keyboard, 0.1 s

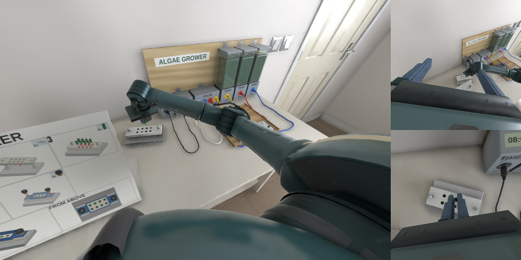R -232 376 462, -29 86 42, 82 0 57, 9. L -325 -33 186, 5 35 94, 95 26 -15, 110. Base. Head -26 43. Camera 1327, 0 69 73, 100 0 0

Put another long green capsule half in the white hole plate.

R> a1 f4 x1
